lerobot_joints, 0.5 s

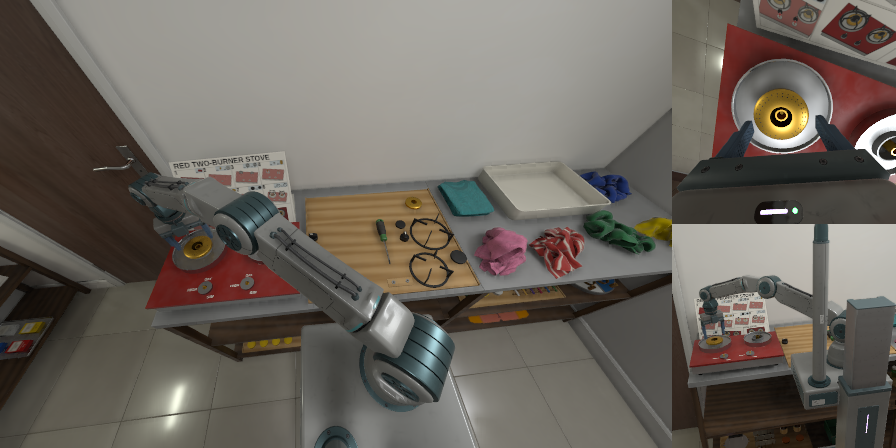R joints -51 65 11 42 -11 74 34, 468 577 146, 0 0 -100, 42 -91 0, 89. Torso joints 553. Base. Camera -1 144 759, 63 -6 -78, -9 -100 0
{"j1.pos": -50.7, "j2.pos": 64.9, "j3.pos": 11.4, "j4.pos": 42.0, "j5.pos": -10.6, "j6.pos": 73.6, "j7.pos": 34.0, "grip.pos": 81, "t1.pos": 553.3, "forward.pos": 0.0, "left.pos": 0.0, "turn_left.pos": 0.0}

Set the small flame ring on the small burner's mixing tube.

{"j1.pos": -38.1, "j2.pos": 48.2, "j3.pos": 10.0, "j4.pos": 75.2, "j5.pos": -8.2, "j6.pos": 57.2, "j7.pos": 32.9, "grip.pos": 81, "t1.pos": 553.2, "forward.pos": 0.0, "left.pos": 0.0, "turn_left.pos": 0.0}
